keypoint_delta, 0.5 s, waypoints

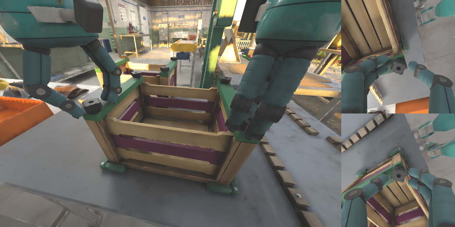R 114 103 135, -1 100 0, -62 -1 -79, 39, tips 0 -28 146, 12 28 147, -12 27 147. L -140 104 179, 0 100 1, -52 0 -85, 40, tips 0 29 146, 12 -28 146, -12 -28 147. Base. Head 10 36. Camera 295, 0 59 81, 100 0 0

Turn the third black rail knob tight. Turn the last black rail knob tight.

R497500493435500509566501490t500500500i500500500m500501500 L502501506565499497433499504t500500500i500500500m500501500 B500500500
